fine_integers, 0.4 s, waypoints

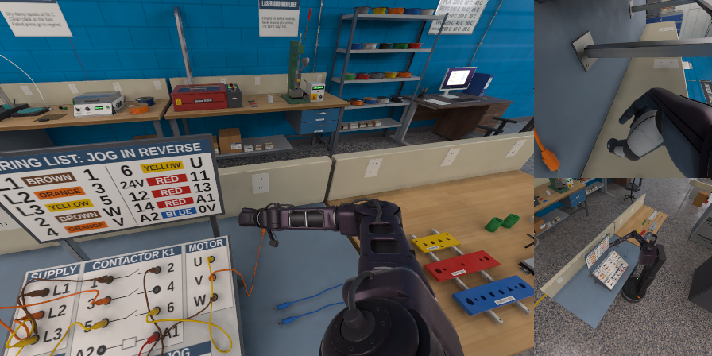R 543 -373 100, 51 -47 -72, 69 73 1, 15, tips 13 20 104, 13 59 105, 5 36 62, -8 34 55, -18 33 50. Base. Head -43 35. Camera 115 -64 670, 60 -56 -58, -69 -73 0
54313,-37285,9971,8945,22297,-3420,1503,1300,2001,10403,1267,5903,10517,504,3624,6222,-848,3368,5516,-1800,3284,5030,0,0,0,-7549,6121

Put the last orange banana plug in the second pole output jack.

52835,-42424,6845,9550,21731,-4000,1523,1307,1980,10405,1228,5928,10533,499,3640,6249,-850,3370,5524,-1778,3285,5037,42,29,0,-7520,6130
